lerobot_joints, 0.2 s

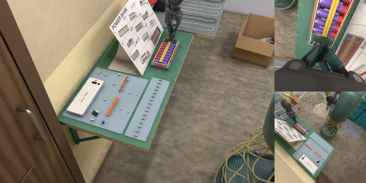R joints 161 33 -17 112 -35 -43 -76, 592 -544 60, 0 0 -100, 96 -28 0, 0. Torso joints 520. Camera 650 665 926, 8 -67 -74, -100 -9 -3
{"j1.pos": 161.1, "j2.pos": 32.5, "j3.pos": -17.1, "j4.pos": 112.5, "j5.pos": -34.9, "j6.pos": -43.3, "j7.pos": -75.8, "grip.pos": 0, "t1.pos": 519.9}

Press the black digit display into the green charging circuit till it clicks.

{"j1.pos": 160.8, "j2.pos": 32.7, "j3.pos": -17.1, "j4.pos": 112.4, "j5.pos": -35.0, "j6.pos": -43.0, "j7.pos": -75.8, "grip.pos": 0, "t1.pos": 520.0}
